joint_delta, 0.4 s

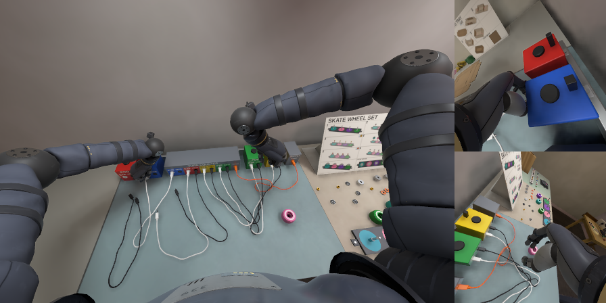R joints 107 28 -119 111 -85 103 2, 435 -200 234, 6 -2 -100, -23 -97 0, 25, tips 15 27 125, 24 67 125, 6 67 125, -10 41 66, -22 40 59. L joints 79 33 -117 74 -112 87 -25, 549 330 47, 6 0 -100, 23 -97 1, 1, tips 14 -41 123, 22 -51 124, 7 -61 126, -10 -43 56, -22 -42 51. Torso joints 773. Base. Head -7 50. Camera 120 -9 681, 64 -8 -76, -12 -99 0

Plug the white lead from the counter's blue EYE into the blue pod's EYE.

R500501500500500500500501t500500500i500501500r500500500l500500500 L491464511425524510477499t503488495i500503499m500510496r500500500l501501501 B500500500
